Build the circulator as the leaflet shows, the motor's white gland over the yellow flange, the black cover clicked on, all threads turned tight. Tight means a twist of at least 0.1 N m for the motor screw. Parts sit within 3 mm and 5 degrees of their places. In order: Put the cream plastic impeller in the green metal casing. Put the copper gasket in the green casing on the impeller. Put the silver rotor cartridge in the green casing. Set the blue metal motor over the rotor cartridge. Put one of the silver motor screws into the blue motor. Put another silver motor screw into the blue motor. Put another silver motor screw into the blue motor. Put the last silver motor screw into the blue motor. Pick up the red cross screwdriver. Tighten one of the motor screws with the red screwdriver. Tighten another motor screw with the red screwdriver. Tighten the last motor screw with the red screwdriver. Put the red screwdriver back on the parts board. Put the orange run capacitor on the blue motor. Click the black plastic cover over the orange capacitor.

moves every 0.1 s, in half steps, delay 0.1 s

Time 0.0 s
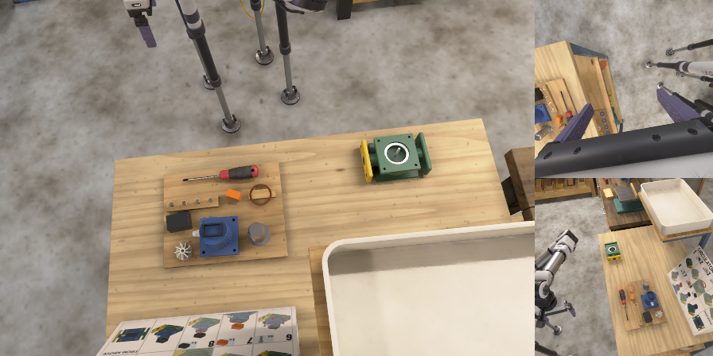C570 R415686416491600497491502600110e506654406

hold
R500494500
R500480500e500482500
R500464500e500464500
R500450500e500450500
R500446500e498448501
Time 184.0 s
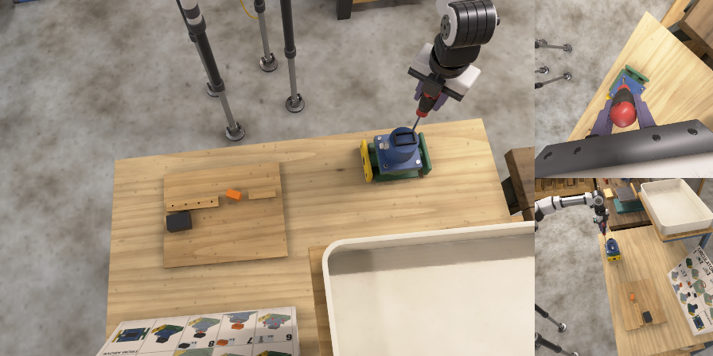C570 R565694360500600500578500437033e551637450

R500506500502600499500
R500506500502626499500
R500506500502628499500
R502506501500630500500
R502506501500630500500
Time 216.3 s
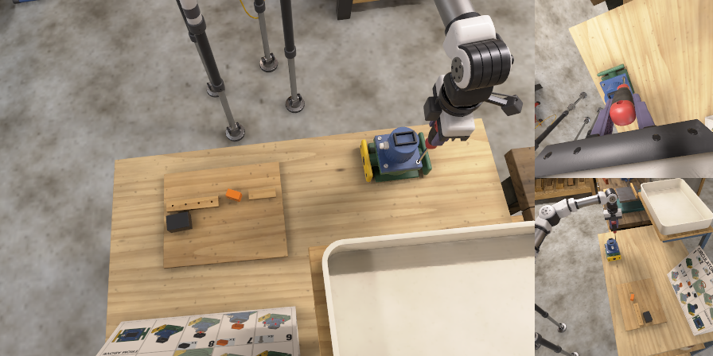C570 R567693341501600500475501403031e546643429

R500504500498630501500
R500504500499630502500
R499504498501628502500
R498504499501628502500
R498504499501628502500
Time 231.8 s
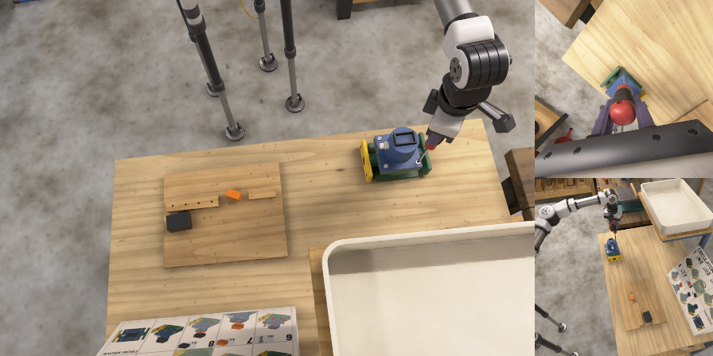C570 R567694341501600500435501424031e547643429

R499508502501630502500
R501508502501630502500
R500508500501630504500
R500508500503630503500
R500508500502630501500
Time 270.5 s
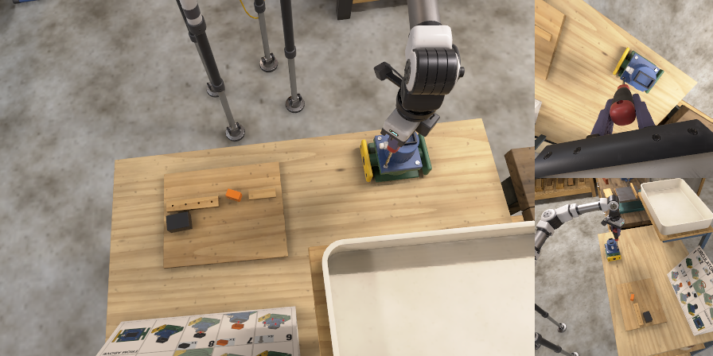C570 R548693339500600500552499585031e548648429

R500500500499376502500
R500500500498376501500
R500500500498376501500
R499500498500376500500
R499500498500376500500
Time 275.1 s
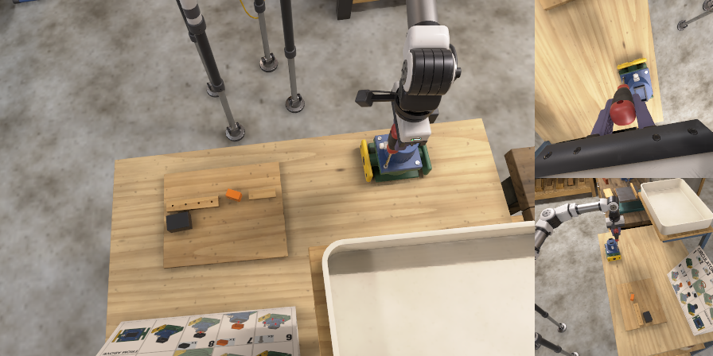C570 R548694340501600500519500598031e548648429

R498506501502620501500
R498500501501566502500
R498494501501502504500
R498494501501440504500
R496494501501402502500
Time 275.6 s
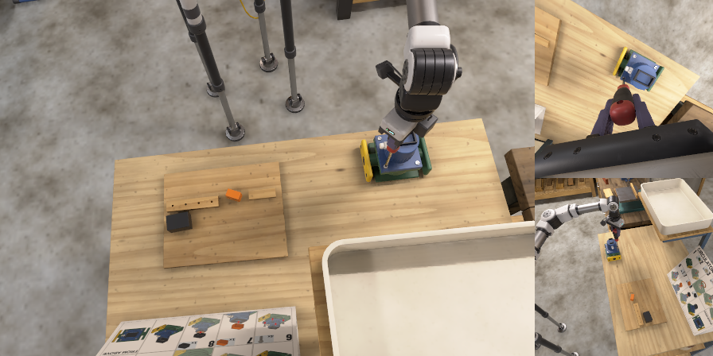C570 R548693339501600500566500575031e548649429

R498498501498382501500
R500500500498376501500
R500500500499376502500
R500500500501376502500
R500500500500376500500
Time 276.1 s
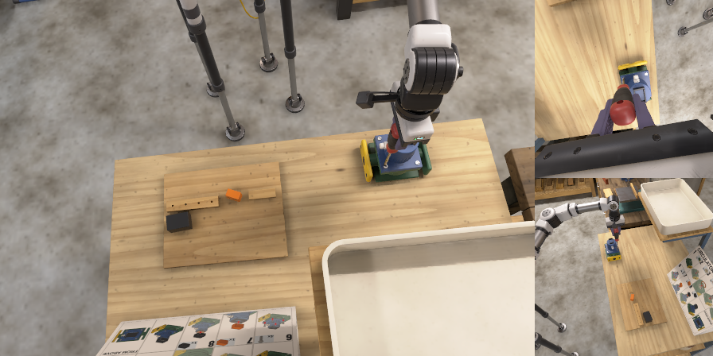C570 R548693339499600500469500595031e548646429

R500500500500376500500
R500500500498376501500
R501500498498376501500
R499500498500376500500e498494501
R499500498500376500500
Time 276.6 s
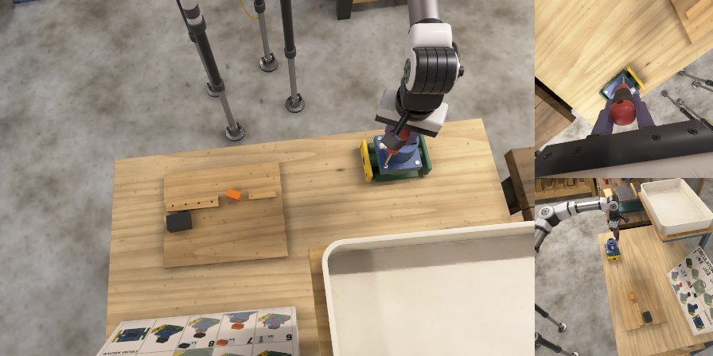C570 R548693339500600500401500517031e547643430

R500498500500376500500
R502498499498376501500
R502500499498376501500
R500500500498376501500
R500500500500376500500
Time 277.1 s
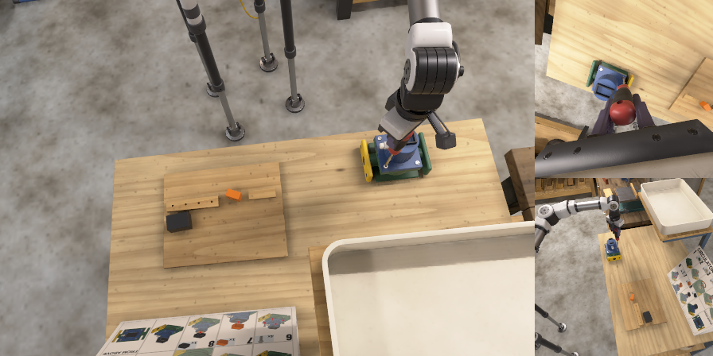C570 R548693339500600499440499420031e546640430

R502498499500376500500
R502498499500376500500
R502498499498376501500
R501500502498376501500
R501500502499384502500
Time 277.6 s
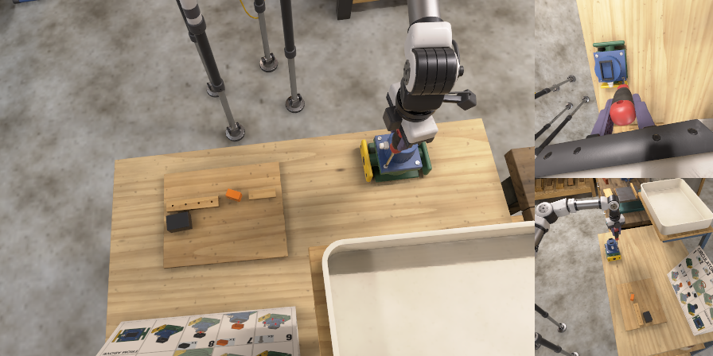C570 R548693339501600500543499410031e544635430

R501506502501424502500
R500512500
R499510498500494500500
hold
hold
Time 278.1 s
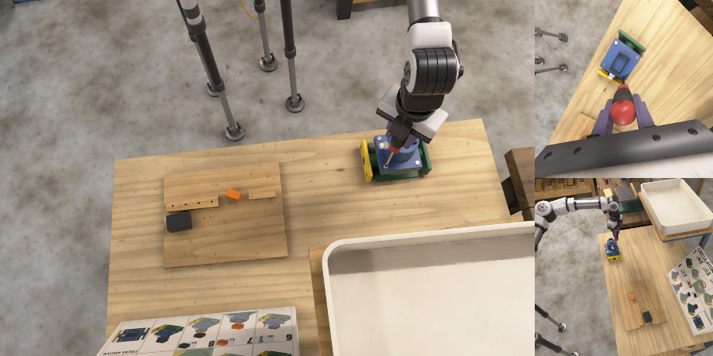C570 R548694339500600500578500438031e544634430

R500506500500552500500
R500506500500600500500
R499506498500626500500
R499506498502628499500
R498508499500630500500
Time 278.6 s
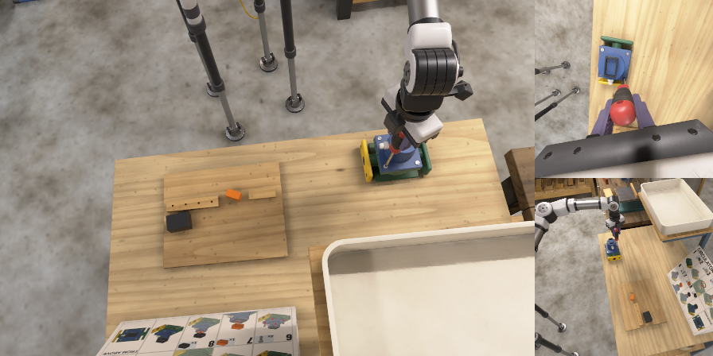C570 R548694339500600500524500403031e545637430

R498508501500630500500
R498508501500630500500
R499508498501630502500
R499508498501630502500
R498508501501630502500
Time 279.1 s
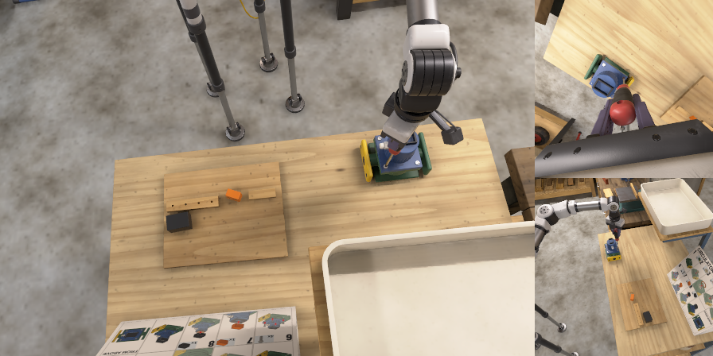C570 R548694339501600500423501436031e546642430

R498508501501630502500
R498508501501630502500
R498508501501630502500
R498508501501630502500
R498508501503630503500
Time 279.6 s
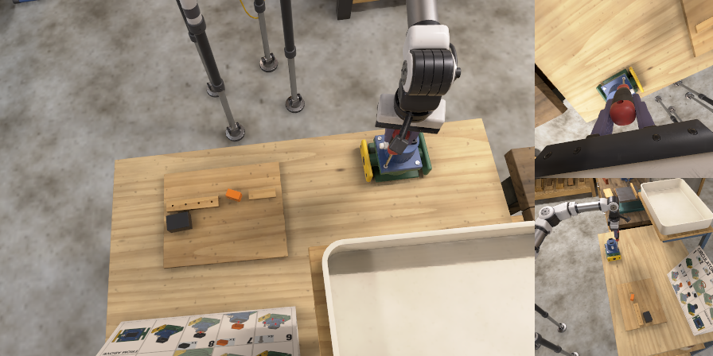C570 R548694340501600500409501541031e547645430

R500508500503630503500
R498508501503630503500
R499508502503628503500
R499508502502628501500
R500508500503630503500
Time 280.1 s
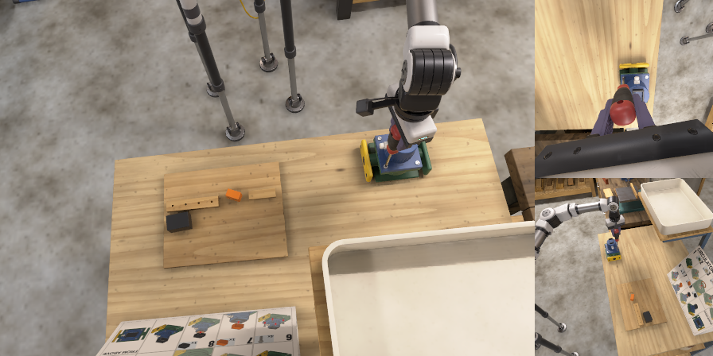C570 R548694340502600500497500600031e548648430

R500508500503630503500
R500508500502620501500
R498502501502566501500
R498496501502502501500
R498494501501440504500
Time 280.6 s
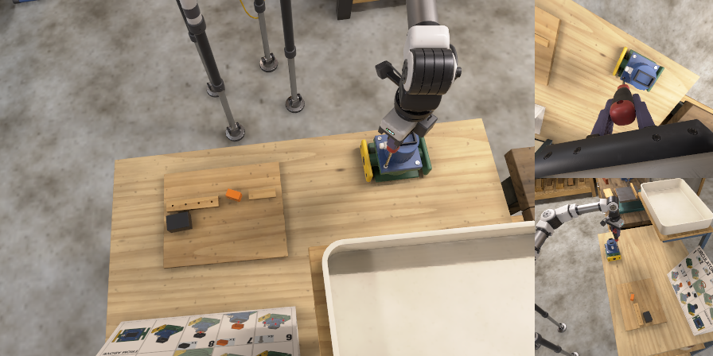C570 R548694339501600500572499569031e548649429

R499494502499402504500
R499498502499382502500
R500500500500376500500
R499500498500376500500
R499500498500376500500
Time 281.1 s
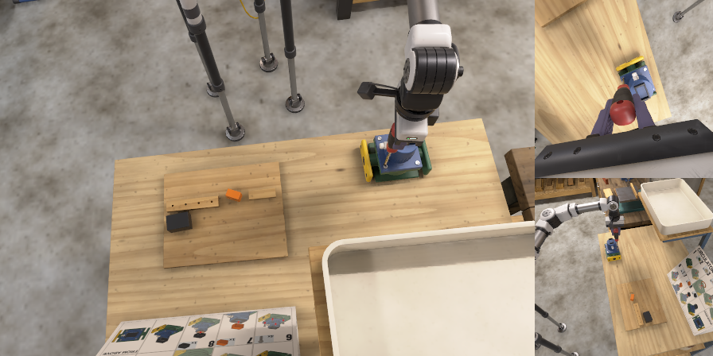C570 R548693340500600500490500600031e548647429

R500500500498376501500
R500500500498376501500
R500500500498376501500
R499500498500376500500
R499500498500376500500
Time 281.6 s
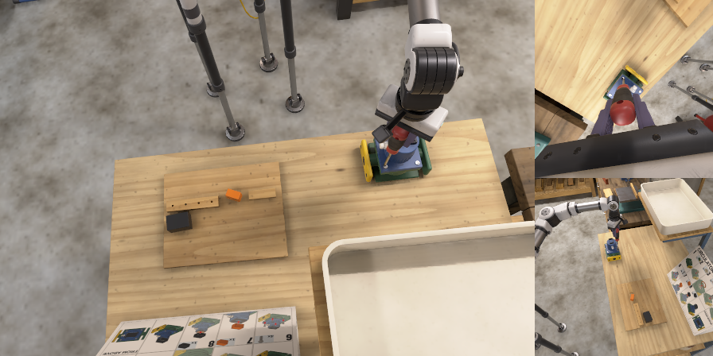C570 R548693339500600500407500537031e547644430

R499500498498376501500
R502500499498376501500
R502500499498376501500
R502500499500376500500
R500500500500376500500e496490499
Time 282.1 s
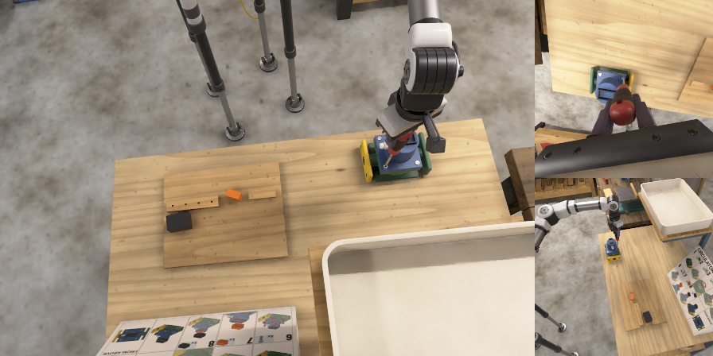C570 R548693339500600499424500435031e546640430

R500498500498376501500
R502498499498376501500
R502498499501376502500
R500500500501376502500
R501500502500376500500e496490501
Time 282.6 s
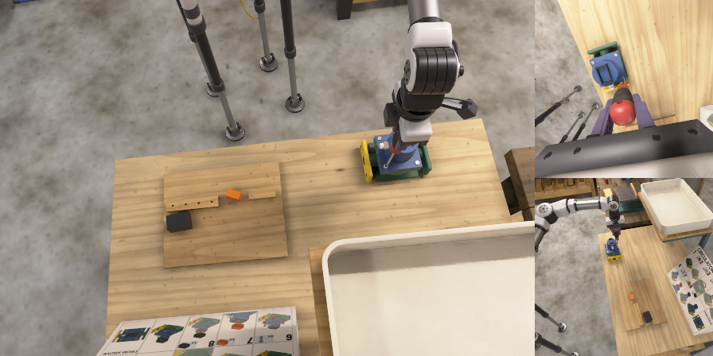C570 R548693339500600500523500403031e544636430

R501500502498384501500e502502501
R501506502500424500500
R500512500
R500510500500494500500
hold
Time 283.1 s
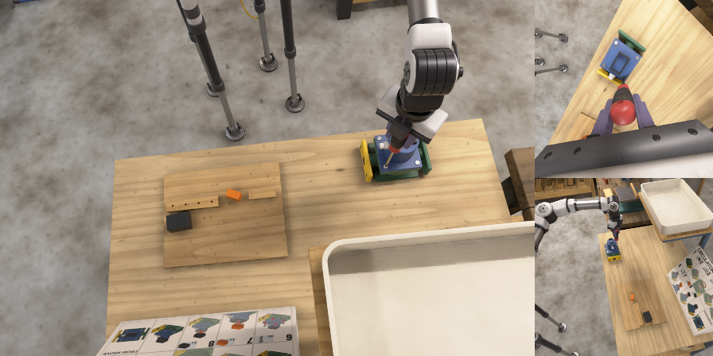C570 R548694339501600500578500437031e545636430

hold
hold
R499508498502552499500
R499508498502602499500
R499508498502626499500
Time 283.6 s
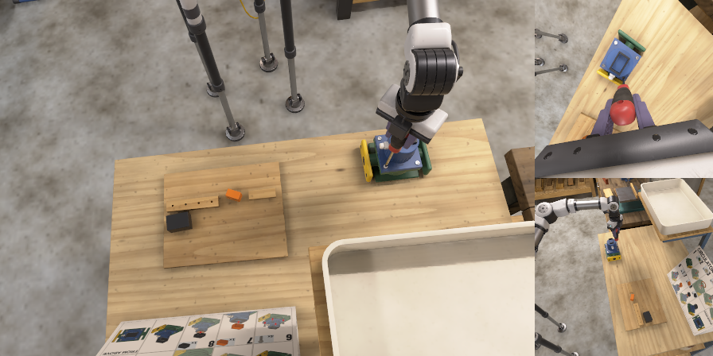C570 R548694339501600500563500422031e545638430

R500508500500628500500
R500508500500630500500
R500508500501630502500
R498508499501630502500
R498508499501630502500
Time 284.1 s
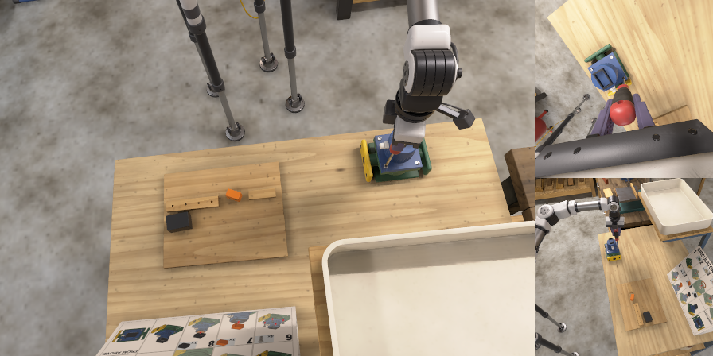C570 R548694339500600500459500409031e546642430

R498508501501630502500
R498508501501630502500
R498508501501630502500
R498508501501630502500
R498508501501630502500
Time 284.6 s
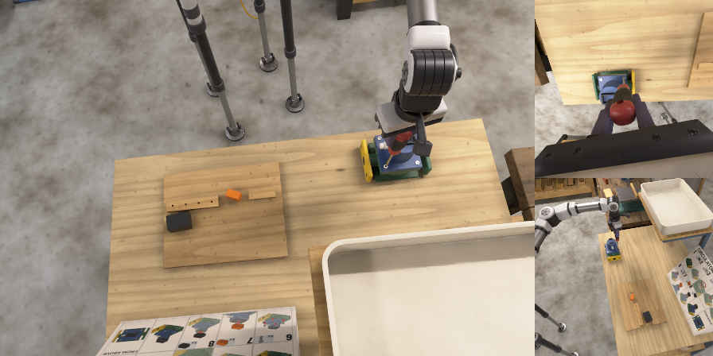C570 R548694339501600500400501498031e547645430

R498508501501630502500
R498508501502630501500
R498508501503628503500
R498508501503628503500
R498508501503630503500
